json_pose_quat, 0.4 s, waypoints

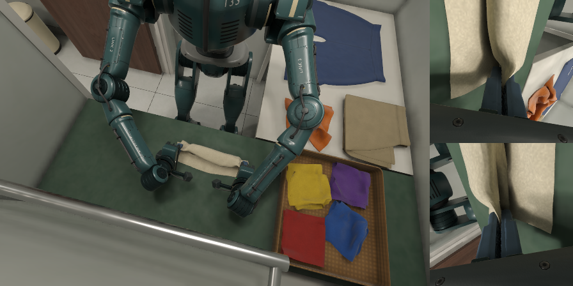R 404 -57 805, -73 10 -68, 67 -9 -74, 3. L 429 201 805, -74 10 -67, -66 8 75, 3. Base. Camera 638 89 1530, -36 -2 -93, -17 99 5
{"right": {"position": [0.404, -0.057, 0.805], "rotation": [0.304, -0.688, -0.604, 0.263], "gripper": 0.003}, "left": {"position": [0.429, 0.201, 0.805], "rotation": [0.269, 0.603, -0.685, -0.309], "gripper": 0.003}, "base": [0.000, 0.000, 0.000]}

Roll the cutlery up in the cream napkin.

{"right": {"position": [0.406, -0.058, 0.806], "rotation": [0.303, -0.686, -0.607, 0.265], "gripper": 0.015}, "left": {"position": [0.432, 0.202, 0.806], "gripper": 0.015}}
